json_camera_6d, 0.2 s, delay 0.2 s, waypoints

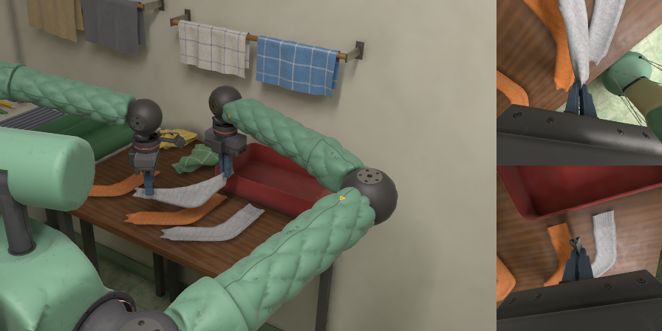R -63 17 1584, -2 87 48, 83 29 -48, 4. L -258 63 1494, -2 88 48, 0 48 -88, 4. Camera 903, 2 -88 -48
{"right": {"position": [-0.063, 0.017, 1.584], "rotation": [0.559, -0.392, 0.730, 0.829, 0.286, -0.481], "gripper": 0.004}, "left": {"position": [-0.258, 0.063, 1.494], "rotation": [1.000, 0.016, 0.011, 0.001, 0.480, -0.877], "gripper": 0.004}}

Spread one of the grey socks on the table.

{"right": {"position": [-0.013, 0.038, 1.554], "rotation": [0.559, -0.391, 0.731, 0.829, 0.280, -0.484], "gripper": 0.005}, "left": {"position": [-0.209, 0.084, 1.464], "rotation": [1.000, 0.006, 0.018, 0.013, 0.481, -0.877], "gripper": 0.004}}
